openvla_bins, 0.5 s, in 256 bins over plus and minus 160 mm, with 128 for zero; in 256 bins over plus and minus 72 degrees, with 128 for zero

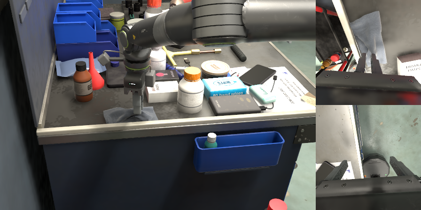R 535 -241 1310, -2 84 55, 99 -6 14, 110. L -54 7 994, -1 84 55, 18 -54 82, 13. Camera 1496, 3 -84 -55

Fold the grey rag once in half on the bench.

128 128 128 128 128 128 255 130 134 129 128 129 128 30
